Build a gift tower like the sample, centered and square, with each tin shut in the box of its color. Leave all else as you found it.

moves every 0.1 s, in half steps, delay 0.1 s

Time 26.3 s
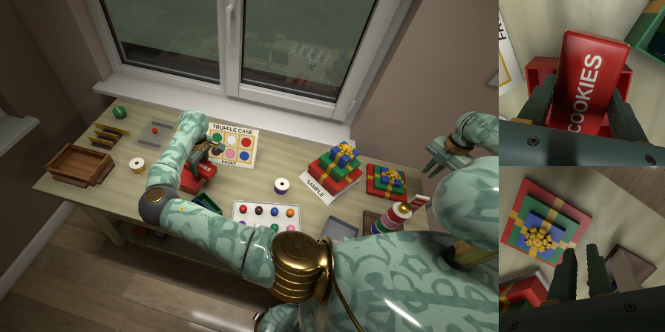C552 R663672382499600500547500412013e708631326 L466692398501600499453499412054e459633326

L482500510
L497498503
L500498500500500500500
hold
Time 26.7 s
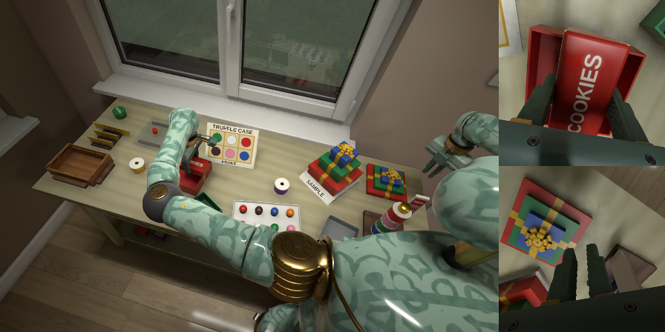C552 R663672382499600500547500412013e708631326 L460692400500600500464500407054e460634327

hold
L486506506
L469516512503500500500
L462532513
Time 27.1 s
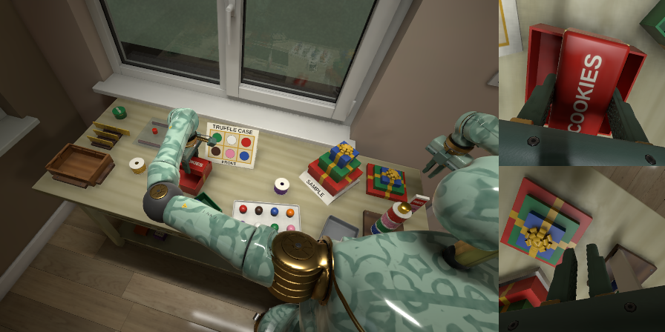C552 R663672382499600500547500412013e708631326 L459693401500600500464500407054e460634328

L468544510
L480556506
L493560501
L499548499
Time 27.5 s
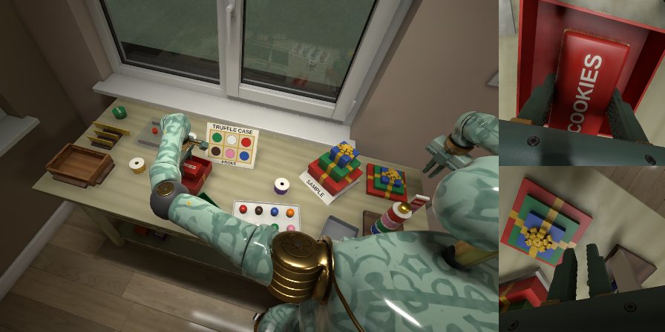C552 R663672382499600500547500412013e708631326 L452702403501600501465501406054e462638331

L499528499
L499512499
hold
hold
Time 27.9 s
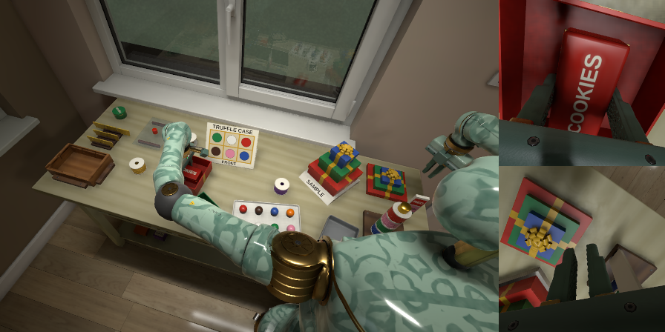C552 R663672382499600500547500412013e708631326 L452709403501600501465501406054e464641332

hold
L501498499500500500515
hold
hold
hold
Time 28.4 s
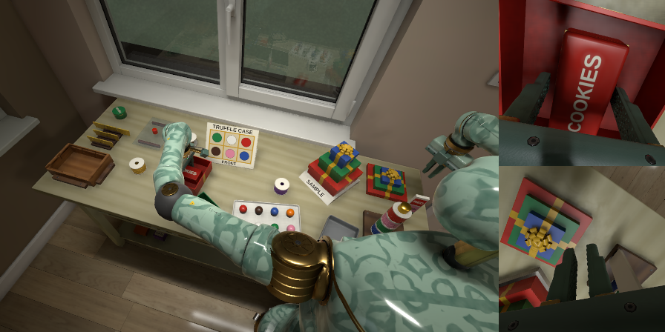C552 R663672382499600500547500412013e708631326 L452709403500600501465501406069e464641332

R503506506500500500540 L500488500
R506518520500500500540 L500466500
R513538541500500500527 L500434500500502500500
R518558562 L500404500500504500500
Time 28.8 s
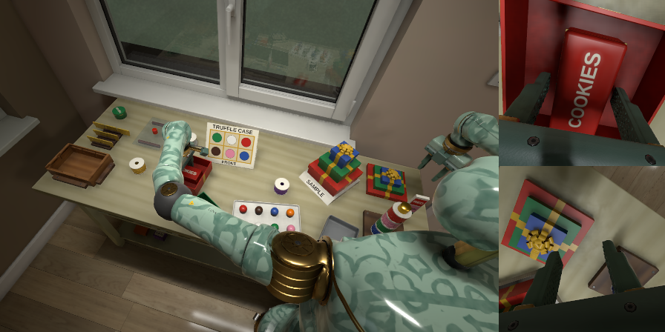C552 R664673384499600500547500412053e707632327 L452706403500600501465501406069e463640332

R523572576501498499500 L504382501500508500500
R526580585 L508370500500510500500e493456496
R525580583 L524374498500516500489e496458499
R522580578 L547382495501526501500e496462496
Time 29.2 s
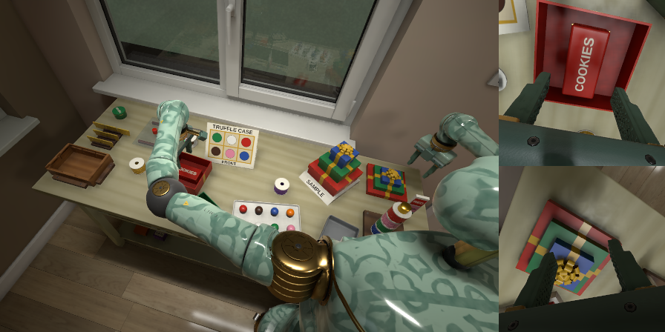C552 R668687398499600499547499412058e699641334 L453684403500600502460501408069e461632330

R518574556 L578406492501534501500
R510560530 L606434492501540501500
R504540510 L626460489501542501500
L633480487501544501500
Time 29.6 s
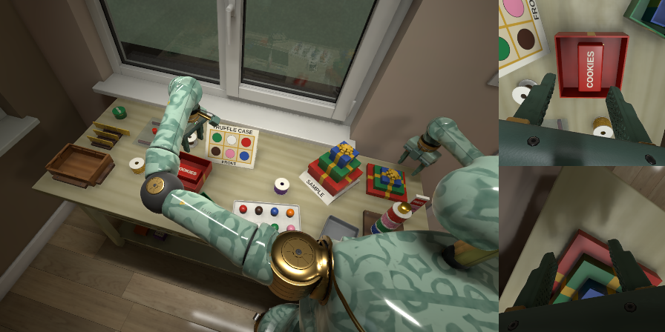C552 R672703410499600499547499412058e688648340 L467664402499600504441502420058e460626330

L633490487501544501500
L636494487501546501500
R500500500 L636494487501544501500
L636494487503544500500
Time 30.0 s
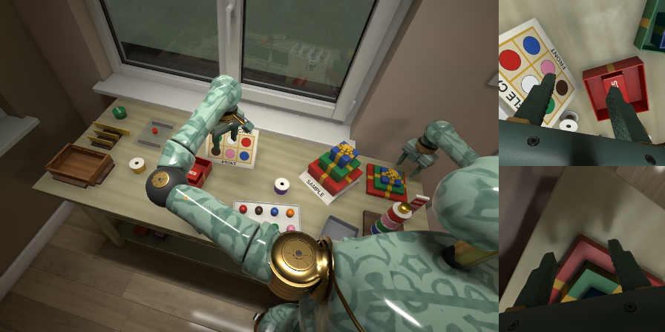C552 R672705411500600500547500412058e687649340 L494660400497600507419502442058e463626334

L636492487503544500500
L636492487503544500500
L636492487503544500500
L634492489503544500500
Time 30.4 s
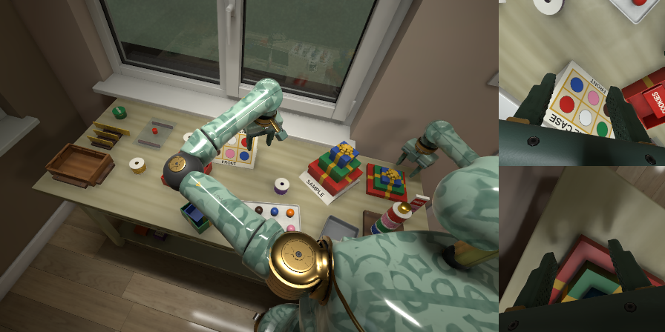C552 R672705411500600500547500412058e687649340 L521659397498599510405501470058e471625345

L631492489504544501500e573504560
L633492487504544499500
L633492487506544497500
L631492489506544497500
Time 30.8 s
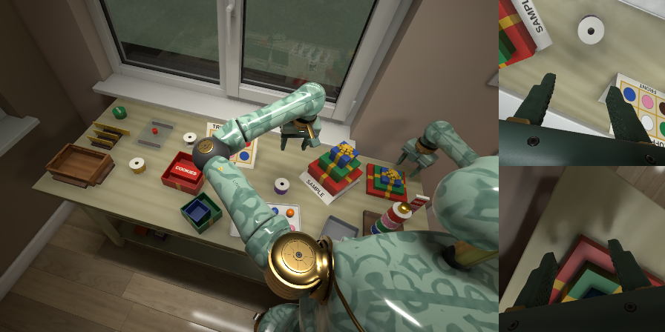C552 R672705411500600500547500412058e687649340 L549657395501599513400501502058e487625357

L634492489506544497500e602510544
L634492489504544496500e606514537
L634492489504544496500e613514530
L634490489506544497500e615514520
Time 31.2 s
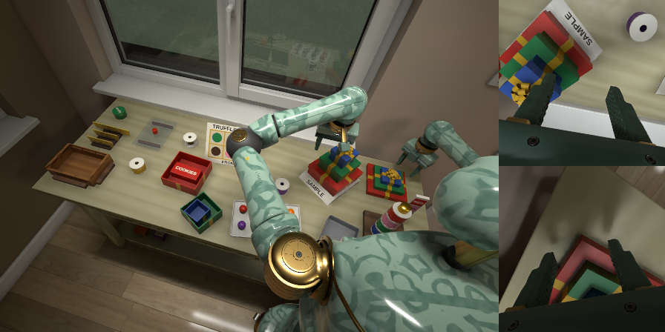C552 R672705411500600500547500412058e687649340 L577656393506599515406501533058e507626366

L633492490506542497500e618516512
L633494490507542496500e619516502
L631506489507544496500e617526492
L626524489506544494500e616542482
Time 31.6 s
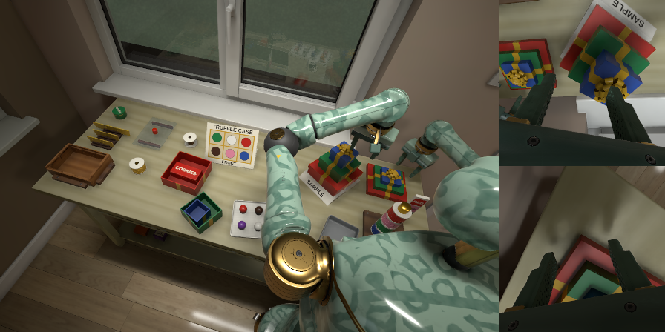C552 R672705411500600500547500412058e687649340 L605655390512598515420501560058e532628369

L606558489504540496500
L578592492504532496500
L545616497504524496500
L518628498503518497500
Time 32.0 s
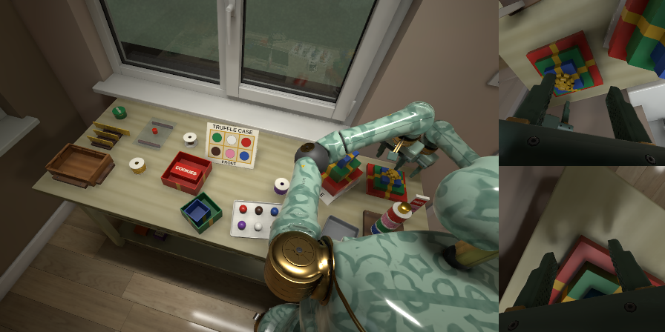C552 R672705411500600500547500412058e687649340 L628666388518598512440501580058e552639364

L503630500503514497500
L497630500503510497500
L497612500503508497500
L497584500503506500500
